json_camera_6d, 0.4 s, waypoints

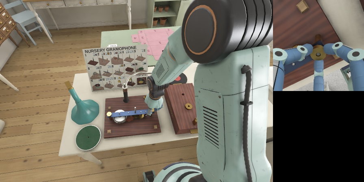R 91 109 746, 0 58 81, 53 69 -50, 21, tips 0 -19 146, 17 9 146, -15 9 145. Base. Head -8 54. Camera 759, 0 -59 -81
{"arm": {"position": [0.091, 0.109, 0.746], "rotation": [0.850, -0.431, 0.302, 0.526, 0.691, -0.496], "gripper": 0.021, "thumb": [0.000, -0.019, 0.146], "index": [0.017, 0.009, 0.146], "middle": [-0.015, 0.009, 0.145]}, "base": [0.000, 0.000, 0.000], "head": [-0.142, 0.943]}

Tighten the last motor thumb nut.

{"arm": {"position": [0.090, 0.109, 0.745], "rotation": [0.809, -0.481, 0.339, 0.588, 0.657, -0.471], "gripper": 0.023, "thumb": [0.000, -0.022, 0.146], "index": [0.019, 0.010, 0.146], "middle": [-0.017, 0.011, 0.145]}, "base": [0.000, 0.000, 0.000], "head": [-0.144, 0.943]}
